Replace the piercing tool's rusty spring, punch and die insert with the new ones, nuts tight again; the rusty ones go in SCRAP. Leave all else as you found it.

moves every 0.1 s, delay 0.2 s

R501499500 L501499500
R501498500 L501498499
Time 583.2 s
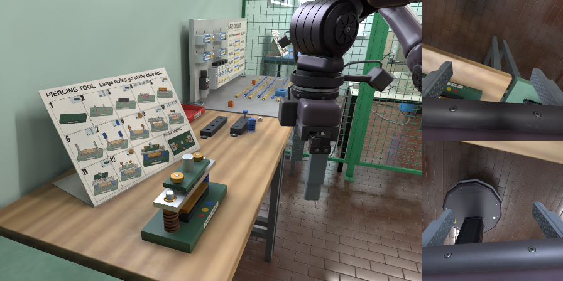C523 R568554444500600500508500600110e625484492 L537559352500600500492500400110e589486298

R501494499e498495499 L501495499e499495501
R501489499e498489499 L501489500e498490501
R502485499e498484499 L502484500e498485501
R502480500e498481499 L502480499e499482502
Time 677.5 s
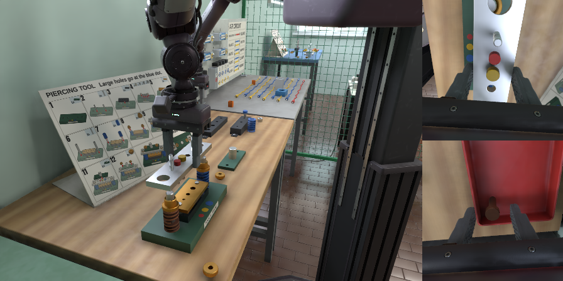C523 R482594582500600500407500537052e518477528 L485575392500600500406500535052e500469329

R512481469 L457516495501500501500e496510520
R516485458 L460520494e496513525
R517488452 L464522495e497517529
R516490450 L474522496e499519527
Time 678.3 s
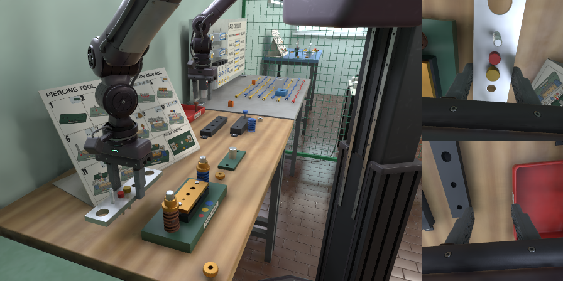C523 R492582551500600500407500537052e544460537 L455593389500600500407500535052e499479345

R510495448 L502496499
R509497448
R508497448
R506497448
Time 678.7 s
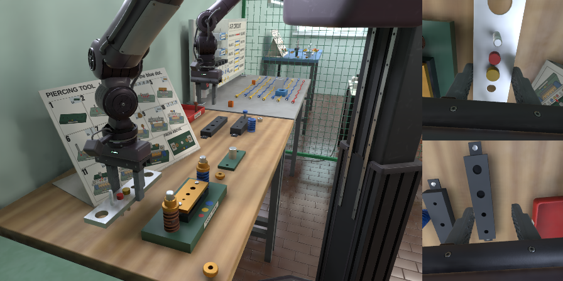C523 R496580528500600501407500536052e550458537 L455593389500600500406500535052e499480346

R505497448
R504498448
R503498448499499500500
R501498448
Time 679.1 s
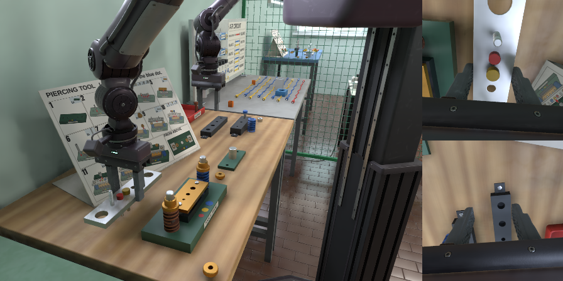C523 R498579502500600501407500536052e543460537 L455593389500600500406500535052e499480346

R500498448
R499499448
R498500448
R496500448e446515474
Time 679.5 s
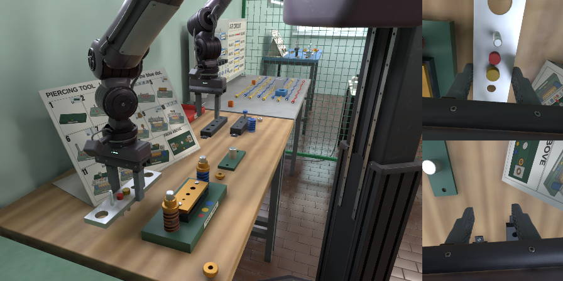C523 R498579479500600500406500535052e526465533 L455593389500600500406500535052e499480346

R496500448e446514469
R494501449e450515464
R493502449e454516459
R492503450e460517456
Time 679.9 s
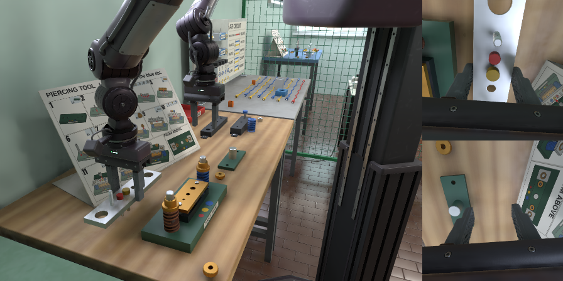C523 R495579456500600500406500535052e503472520 L455594389500600500406500535052e499480346

R492505451e465515455
R493507459500499500500
R494508470
R498505484
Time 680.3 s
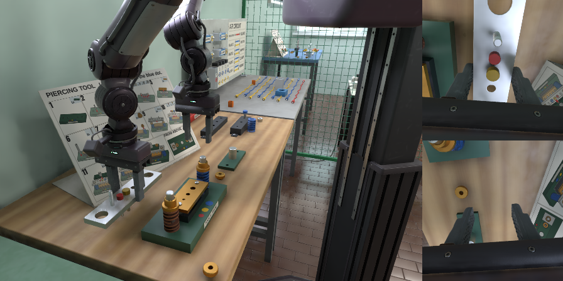C523 R491582437500600500406500535052e490477505 L455594389500600500406500535052e499480346

hold
hold
hold
hold
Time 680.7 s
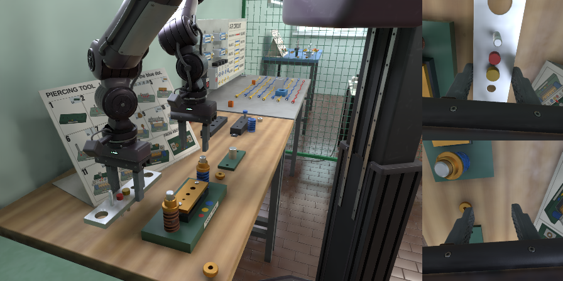C523 R490584432500600500406500534052e486480497 L455594389500600500406500535052e499480346

hold
L502496498
L502496498
hold
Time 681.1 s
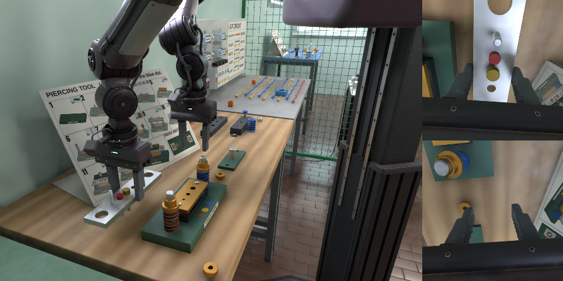C523 R490584432500600500406500534052e486480497 L455594389500600500406500535052e499480346

hold
L502504499
L502512499
L502516499
L501515499
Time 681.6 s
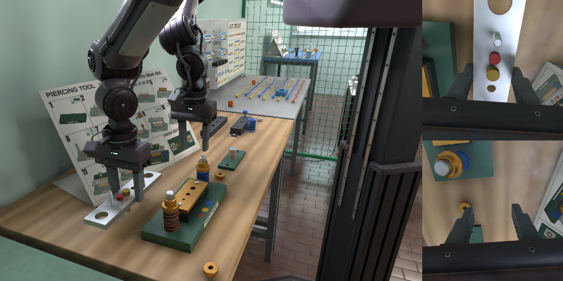C523 R490584432500600500406500534052e486480497 L455596388500600500406500535052e500482347

L502514500
L502512500
L502508499
L502504499
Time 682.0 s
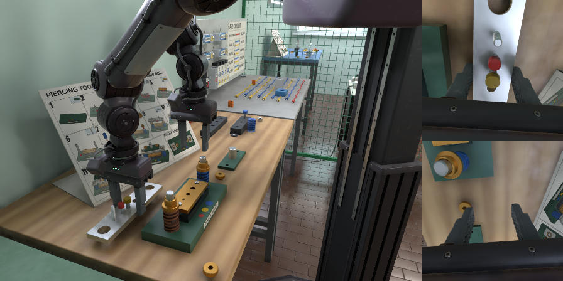C523 R490584432500600500406500534052e486480497 L455603389500600500406500535052e501487351

L501500499
hold
hold
L502500499500500500514
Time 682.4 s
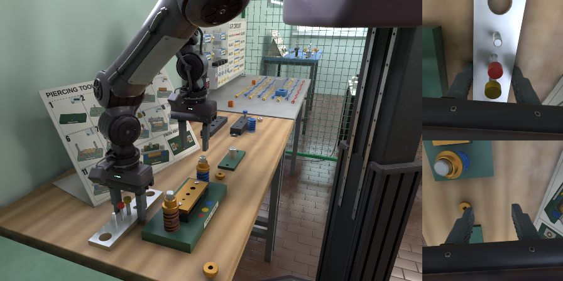C523 R490583432500600500406500534052e486480497 L455607389500600500406500535052e502490354

hold
hold
hold
hold
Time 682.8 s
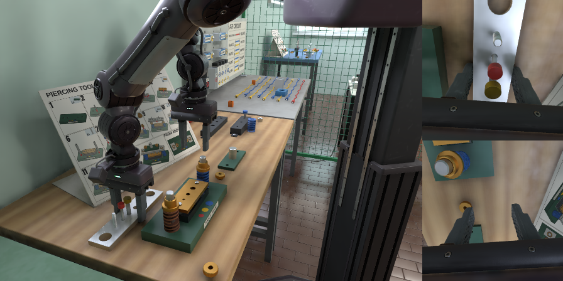C523 R490583432500600500406500534052e486480497 L455607389500600500406500535052e502490354

hold
L502498499
L502492499e500500497
L502485499
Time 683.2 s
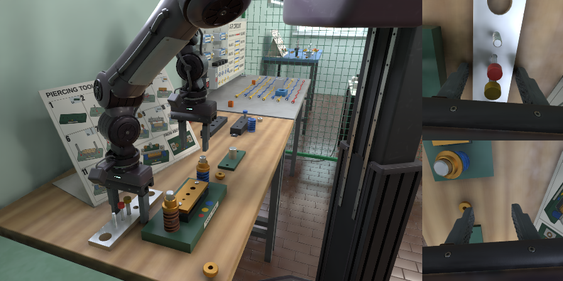C523 R490584432500600500406500534052e486480497 L455607389500600500406500535066e502490354

L501479499
L501474499
L502471499
L503471499500500500478
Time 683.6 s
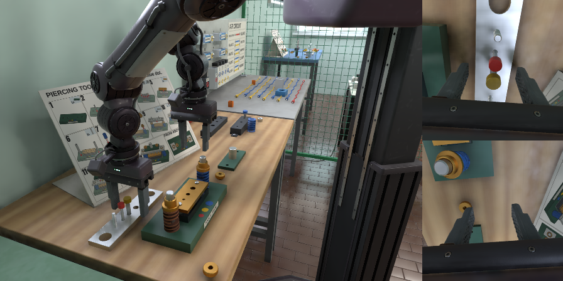C523 R490584432500600500406500534052e486480497 L455600389500600500406500535066e501485348

L509470494
L517468489
L527468483
L535469477e506477460
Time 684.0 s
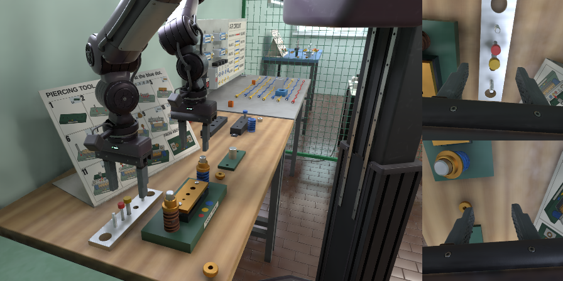C523 R490584432500600500406500534052e486480497 L457589388500600500406500535066e499479341

L539472475
L539477476
L533486479
L526494484
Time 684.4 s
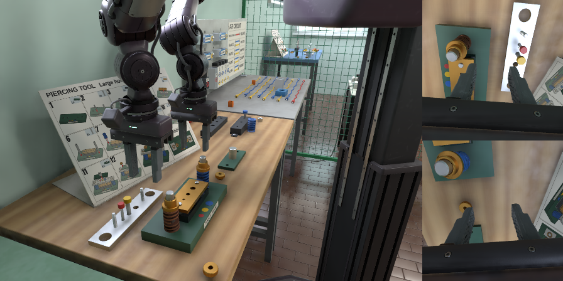C523 R490583432500600500406500534052e486480497 L472574378499600500406499535044e504467319

L515499491
hold
L502500500
hold
